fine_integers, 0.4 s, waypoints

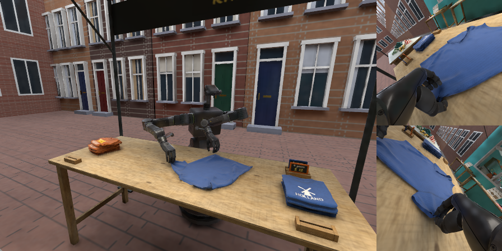R 406 -435 32, 17 6 -98, 92 35 18, 0, tips 16 43 122, 21 58 126, 5 55 124, -12 51 122, -27 54 109. L 383 -114 58, 13 -8 -99, -96 -26 -11, 42, tips 15 -19 124, 21 -76 125, 4 -76 125, -12 -76 122, -28 -78 109. Base. Camera 1510 -707 545, -92 33 -22, 34 94 0
40559,-43530,3175,17166,24993,2215,0,1631,4349,12222,2081,5752,12587,457,5484,12373,-1219,5127,12200,-2716,5354,10902,38326,-11383,5802,-24742,18948,-2409,4150,1508,-1935,12370,2070,-7570,12505,416,-7600,12517,-1231,-7630,12171,-2770,-7823,10921,0,0,0

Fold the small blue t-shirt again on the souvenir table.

40572,-43541,3241,17161,24994,2229,0,1754,5740,11624,2001,4436,12089,470,5284,12282,-1219,5120,12201,-2706,5351,10903,38655,-12861,3258,-24167,18326,-3220,3978,1515,-1940,12401,2070,-7470,12505,415,-7439,12518,-1234,-7569,12168,-2766,-7772,10922,-3,-25,3
